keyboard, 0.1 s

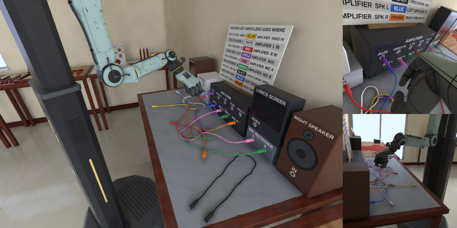R 112 405 953, 15 96 23, 71 5 -71, 5, tips 22 39 129, 24 74 131, 8 52 89, -13 48 80. Base. Camera 1310, -3 49 87, 100 6 0

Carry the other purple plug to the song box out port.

> f3 s13 k1 q6 x1
